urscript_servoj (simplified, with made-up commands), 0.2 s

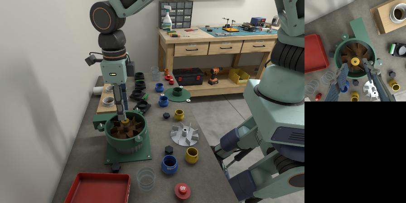R joints -41 39 -35 90 26 59 167, 548 153 177, 0 0 -100, 19 -98 -1, 44. Torso joints 376. Base. Camera 356 551 505, 18 -80 -57, -98 -21 -2
servoj([-0.7082, 0.6885, -0.6169, 1.5683, 0.4492, 1.0300, 2.9113])
rq_move(173)
set_torso([0.376])
set_base([0.000, 0.000, 0.0000])

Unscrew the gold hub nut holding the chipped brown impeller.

servoj([-0.7031, 0.7048, -0.6050, 1.5874, 0.4616, 0.9955, 2.8992])
